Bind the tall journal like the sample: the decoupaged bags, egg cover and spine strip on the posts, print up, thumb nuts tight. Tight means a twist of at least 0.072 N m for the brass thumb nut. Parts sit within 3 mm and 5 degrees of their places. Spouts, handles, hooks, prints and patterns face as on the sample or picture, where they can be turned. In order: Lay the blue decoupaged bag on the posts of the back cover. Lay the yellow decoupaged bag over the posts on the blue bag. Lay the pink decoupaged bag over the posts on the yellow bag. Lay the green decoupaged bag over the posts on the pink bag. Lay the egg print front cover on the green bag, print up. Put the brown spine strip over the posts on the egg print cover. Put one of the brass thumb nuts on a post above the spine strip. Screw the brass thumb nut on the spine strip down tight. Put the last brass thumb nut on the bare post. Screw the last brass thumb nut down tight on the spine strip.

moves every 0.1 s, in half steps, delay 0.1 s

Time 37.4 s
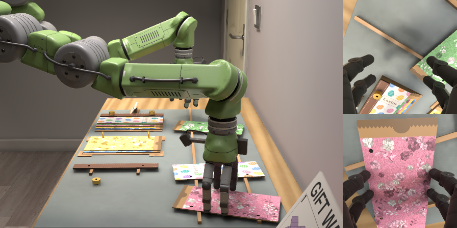C518 R524618462500600500529500596090t518448646i518553647m482553646r482447647e450548483 L510605613500600500548500412082t518549647i518451647m482451647r482549647e435562606

Ri500495500m500495500
Rt500498500i500495500m500494500r500505500
Ri500495500m500499500r500501500
Ri500495500
Rt500502500i500496500m500496500r500504500
Rt500506500i500491500m500490500r500510500
Rt500510500i500485500m500485500r500516500
Rt500510500i500484500m500484500r500517500
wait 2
R495490503
R495476505
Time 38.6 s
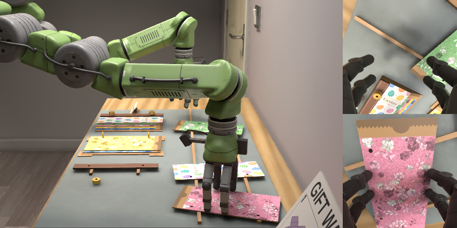C518 R524618462500600500529500596084t518450646i518550646m482550646r482448646e450548483 L510605613500600500548500412082t518549647i518451647m482451647r482549647e435562606

R494456510500494500500
R484448519500484500500
R468456542500456500500
R453474564500426500500
R446490577500410500500
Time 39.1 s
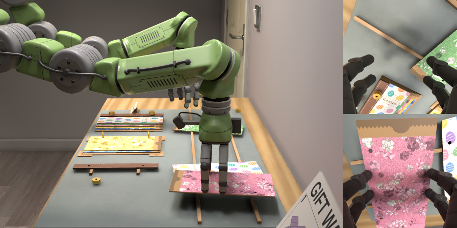C518 R520608469500600500507500600084t518450646i518550647m482550647r482448646e446551486 L510606612500600500548500412082t518549647i518451647m482451647r482549647e435562606

R445498579498404501500
R445500579499402502500
R446500578501404502500
R446500578501404502500
R445502579501404502500
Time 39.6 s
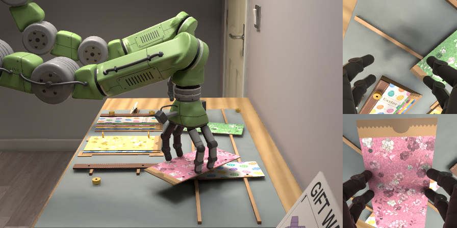C518 R507607489501600500429501570084t518450646i518550647m482550647r482448646e432560496 L510606613500600500548500412082t518549647i518451647m482451647r482549647e435562606

R444500577501404502500
R446500577501404502500
R446500577501404502500
R448500576501404502500
R448500576500404500500
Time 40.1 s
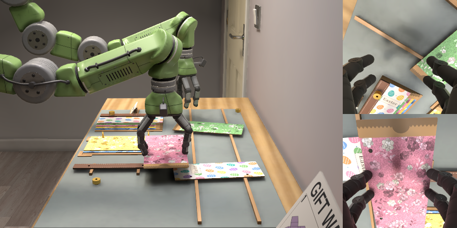C518 R493607510500600500401500489084t518450646i518550647m482550647r482448646e418562505 L510605613500600500548500412082t518549647i518451647m482451647r482549647e435562606

R448500576500404500500
R446500577501406502500e461486519 Le502502499
R446500577501406502500
R446500577502404501500
R447502574501408502500
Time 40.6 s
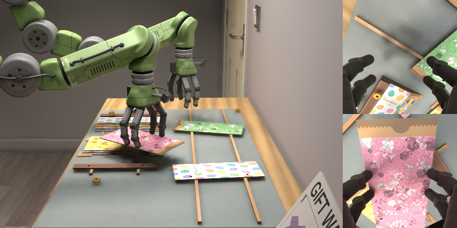C518 R480607529501600499439500421084t518450646i518550647m482550647r482448646e406560510 L510605613500600500548500412082t518549647i518451647m482451647r482549647e435562606

R451506571500422500500e477506514
R454512566502440501500e480512511
R463516549502466501500e488512509
R477514531
R487510514
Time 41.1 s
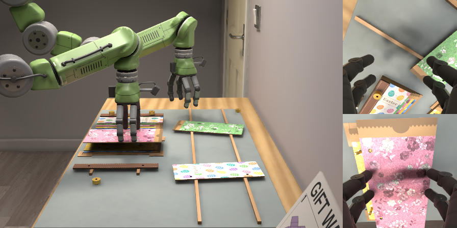C518 R468611547500600500498500400084t518450646i518550647m482550647r482448646e400561513 L510606613500600500548500412082t518549647i518451647m482451647r482549647e435563606

hold
hold
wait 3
R499500498
hold
hold
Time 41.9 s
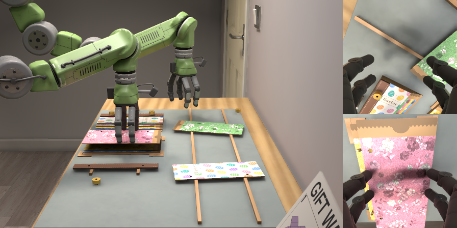C518 R467611548500600500497500400084t518450646i518550647m482550647r482448646e399562514 L510606613500600500548500412082t518549647i518451647m482451647r482549647e435563606

R498498499500498500500
hold
R498500501
R500500515
R499500527
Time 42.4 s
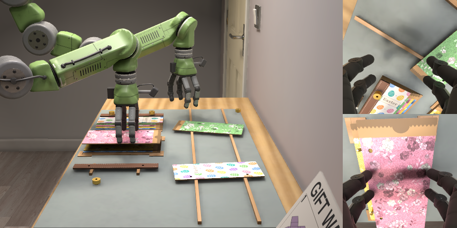C518 R467612549500600500498500400084t518450646i518550647m482550647r482448646e399562514 L510606613500600500548500412082t518549647i518451647m482451647r482549647e435563606

R497500528
R499502519
R499506511
R497508503
R498506499
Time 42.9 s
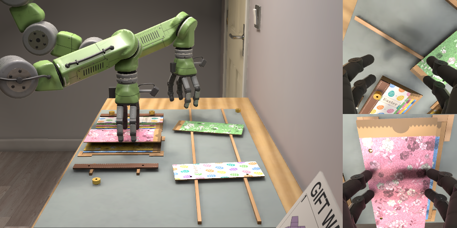C518 R467613554500600500498500400084t518450646i518550647m482550647r482448646e401562516 L510606613500600500548500412082t518549647i518451647m482451647r482549647e435563606

R498502499
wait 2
R499500498
R499504498499502498500
R498508499
R498510499
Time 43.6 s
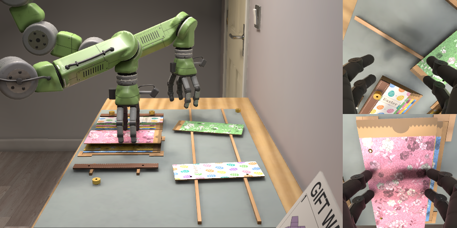C518 R467614554500600500497500400084t518450646i518550647m482550647r482448646e401563516 L510606613500600500548500412082t518549647i518451647m482451647r482549647e435563606

R498508499
R498508499
R498508499
R498508501
R500506500
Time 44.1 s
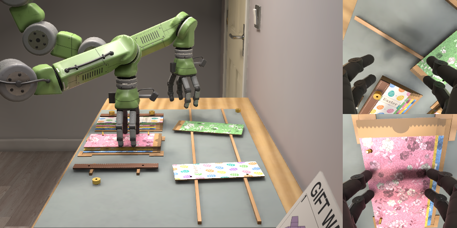C518 R467617554501600500497500400084t518450646i518550647m482550647r482448646e400564516 L510606613500600500548500412082t518549647i518451647m482451647r482549647e435563606

hold
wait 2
R498500499t500509500i500486500m500486500r500515500
Rt500503501i500494501m500494501r500508501
R498500499t500497500i500503500m500502500r500500501
R498498499t500495500i500506500m500505500r500497500
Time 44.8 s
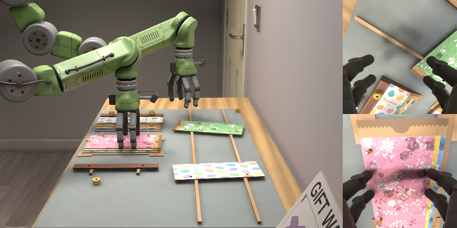C518 R467618554501600500497500400084t518450647i518550647m482550647r482448646e400565516 L510606613500600500548500412082t518549647i518451647m482451647r482549647e435563606

R498494499t500494500m500506500
R498492499t500497500r500496500
Rm500502500r500498500
hold
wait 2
R498482499 L500498494500486500500
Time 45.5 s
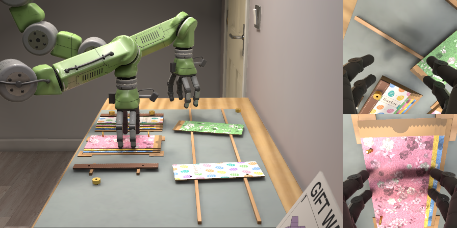C518 R467617554501600500497500400095t518445647i518555647m482555647r482444647e400564516 L510606613500600500548500412082t518549647i518451647m482451647r482549647e435563606

R501466498500504500500 L505498486500468500500
R511454487500520500500 L508498477500444500500
R524450473500540500500 L513500470500424500500
R539466459500564500500 L515502463502410499500
R550488447501584502500 L516502460502402499500
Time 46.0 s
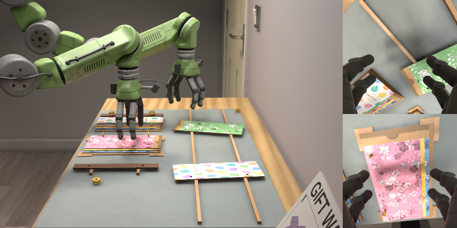C518 R470608551501600500482500402095t518445647i518555647m482555647r482444647e402561516 L512606609500600500577500437082t518549647i518451647m482451647r482549647e438563605

R555498442501594502500 L516502460500398500500
R556500439500596500500 L518500460500398500500
R555500442499594498500 L517500462500400500500
R553500442498594499500 L516500460499400498500
R553498442498594499500 L514502461499398498500
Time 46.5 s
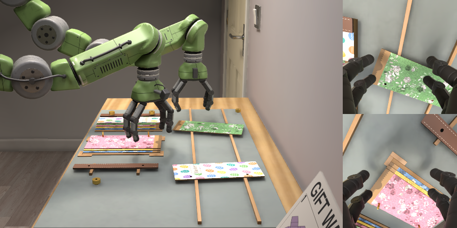C518 R485607537500600500415500447095t518445647i518555647m482555647r482444647e413562514 L517607598499600500597501523082t518549647i518451647m482451647r482549647e442563600

R555498442499594498500 L517504462500400500500
R555500442499596498500 L515510465500404500500
R555500442499596498500 L514516467502414499500
R555500442499594498500 L510518475500432500500
R555498442499594498500 L506512484499454498500
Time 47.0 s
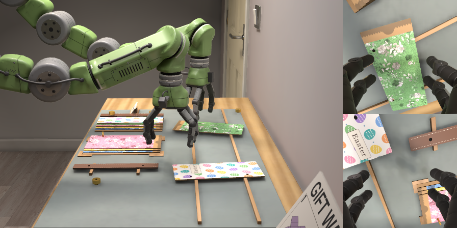C518 R500607521500600500405500532095t518445647i518555647m482555647r482444647e425563510 L522610589499600500545500589082t518549647i518451647m482451647r482549647e446561595

R553498442500594500500 L500506492499476498500
R553500444499594498500
R550506447499588498500
R543512453499578498500
R532516465499560498500
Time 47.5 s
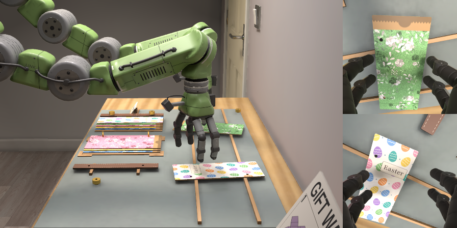C518 R515608506499600500462500592095t518445647i518555647m482555647r482444647e439560504 L523612586500600500524500597082t518549647i518451647m482451647r482549647e447561594

R520516476499542498500
R509508487499522498500
hold
hold
hold
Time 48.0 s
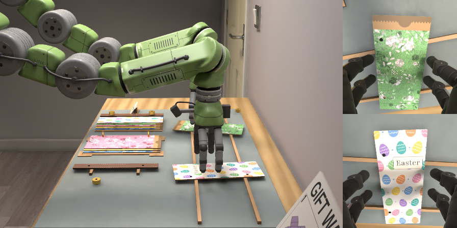C518 R520611500500600500494500600095t518445647i518555647m482555647r482444647e443559502 L523612586500600500524500597082t518549647i518451647m482451647r482549647e447561595

hold
hold
R497498503 L499498502
L497498503
hold
hold
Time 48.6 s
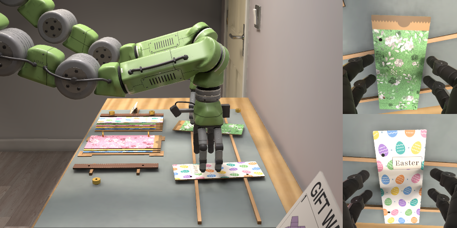C518 R520611501500600500494500600095t518445647i518555647m482555647r482444647e443559502 L523612587500600500524500597082t518549647i518451647m482451647r482549647e447561595

hold
L506512498
L514524496
L512528497
L504526499
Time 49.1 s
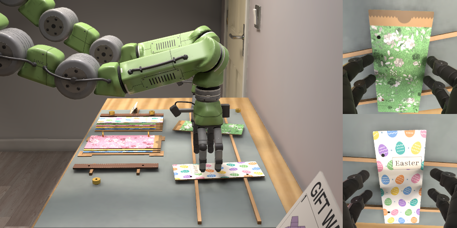C518 R520611501500600500494500600095t518445647i518555647m482555647r482444647e443559502 L524614586500600500524500597082t518549647i518451647m482451647r482549647e448560594

L498518499
hold
L496504501i500499500m500499500
hold
Lt500496500i500502500m500502500r500498500
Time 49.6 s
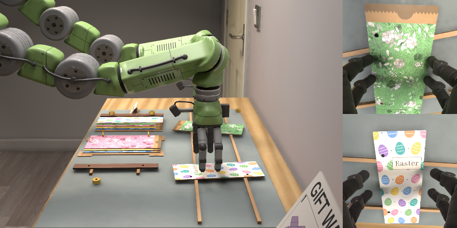C518 R520611501500600500494500600095t518445647i518555647m482555647r482444647e443559502 L526618586500600500524500597082t518549647i518451647m482451647r482549647e448559594

Lt500495500i500505500m500505500r500495500
hold
Lt500497500i500505500m500505500r500495500
Li500505500m500501500r500499500
Lt500501500i500504500m500504500r500496500
Lt500497500i500509500m500509500r500490500
Lt500493499i500515499m500515499r500485499
Lt500492499i500516499m500516499r500484499
hold
Lt500492500
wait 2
L496490501
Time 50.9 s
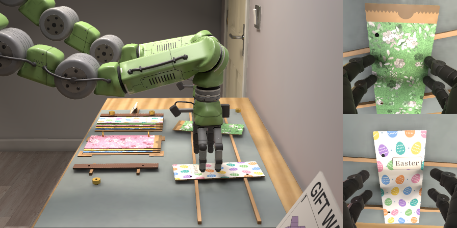C518 R520611501500600500494500600095t518445647i518555647m482555647r482444647e443559502 L526618586500600500524500597076t518545647i518453646m482453646r482548646e448559594

L493476498500502500500
L488454493500510500500
L476442488500524500500
L458454476500552500500
L441478466500582500500
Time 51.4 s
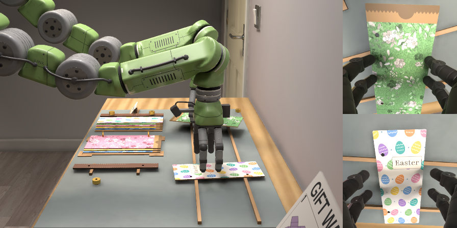C518 R520611501500600500494500600095t518445647i518555647m482555647r482444647e443559502 L523609584501600500537500593076t518546647i518454646m482454647r482548646e447560594

L434494462501598502500
L436498463501600502500
L436498463501600502500
L436500463500600500500
Re504500499 L436500461500600500500e451502488
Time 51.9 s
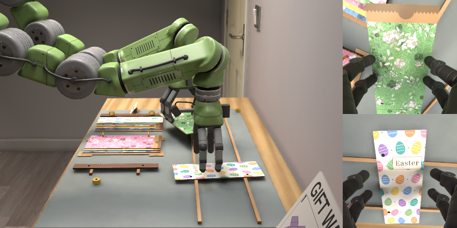C518 R520611501500600500494500600095t518445647i518555647m482555647r482444647e443559502 L506607574500600500595500531076t518546647i518454646m482454647r482548646e435568590

L436500461501600502500
L436500463501600502500
L436502463501600502500
L438498463500600500500
R498498501 L438498463500600500500
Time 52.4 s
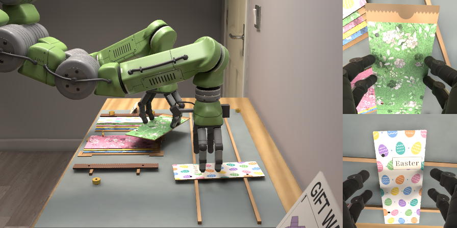C518 R520611501500600500494500600095t518445647i518555647m482555647r482444647e443559502 L490607563500600500582500443076t518546647i518454646m482454647r482548646e422569588

L436500463501598502500
L436502463501596502500
L436506461499588502500
L438512463499574502500
Re502500499 L449516472500544500500e466498503
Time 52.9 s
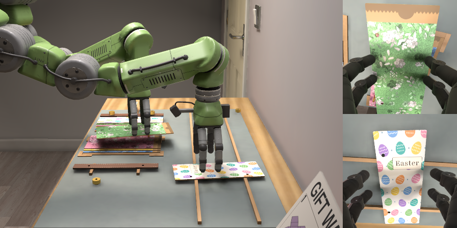C518 R520611501500600500494500600095t518445647i518555647m482555647r482444647e444559502 L473608553500600500510500400076t518546647i518454646m482454647r482548646e409568587

L464516481
L480510489
L493504498
hold
hold
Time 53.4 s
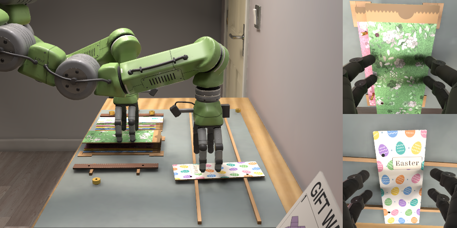C518 R520611501500600500494500600095t518445647i518555647m482555647r482444647e444559502 L467611549500600500497500400076t518546647i518454646m482454647r482548646e403569588

L499498511498500501500
L497500521
L498500530
L498500530
L499502521
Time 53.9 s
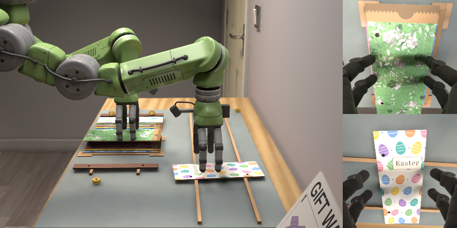C518 R520611501500600500494500600095t518445647i518555647m482555647r482444647e444559502 L467612553500600499497499400076t518546647i518454646m482454647r482548646e402569590

L499506511
L499508504
L498506501
L498504501500498500500
hold
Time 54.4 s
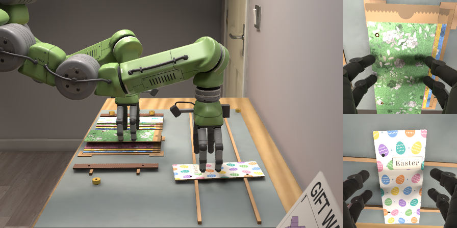C518 R520611501500600500494500600095t518445647i518555647m482555647r482444647e444559502 L467613556500600500498500400076t518546647i518454646m482454647r482548646e401570591

hold
L498498501
hold
L498502501
L498508501502500499500
L498510501
L498510501
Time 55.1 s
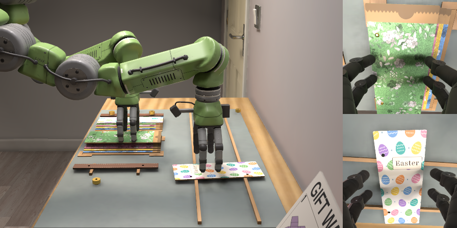C518 R520611501500600500494500600095t518445647i518555647m482555647r482444647e444559502 L467614556500600500498500400076t518546647i518454646m482454647r482548646e401571591

L498508501
L496508501
hold
L498502501
hold
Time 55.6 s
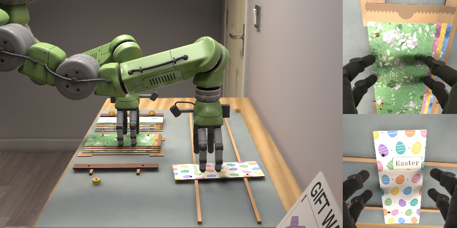C518 R520611501500600500494500600095t518445647i518555647m482555647r482444647e444559502 L467617556500600500498500400076t518546647i518454646m482454647r482548646e401572591

hold
Li500515499m500515499
L499500502t500495500i500511500m500511500r500488500
Lt500501500i500502500m500502500r500496500
L498498501t500505500i500496500m500496500r500502500
L498494501t500505500i500495500m500495500r500503500
L498492501i500495500m500495500
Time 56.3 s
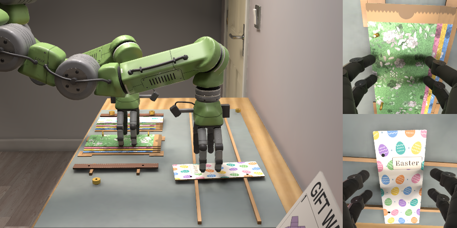C518 R520611501500600500494500600095t518445647i518555647m482555647r482444647e444559502 L467617556500600500498500400077t518547647i518454647m482453647r482548647e401572591

L498494501m500498500r500502500
L498496501i500499500
hold
hold
Rt500504500i500498500m500498500r500503500 L498484501
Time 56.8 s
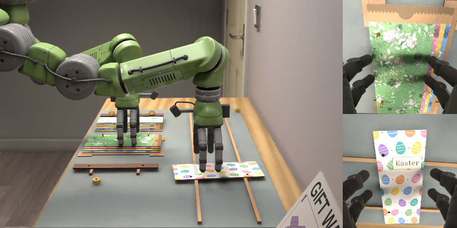C518 R520611501500600500494500600095t518445647i518555647m482555647r482444647e444559502 L467616556500600500498500400086t518551647i518449647m482449647r482551647e401571591

Rt500506500i500492500m500492500r500508500 L499468502
R498500501i500489500m500490500r500511500 L510456516500496500500
Ri500496500m500496500r500505500 L529454532500490500500
Ri500496500m500496500r500505500 L549468551500486500500
Rm500497500 L563486566500482500500
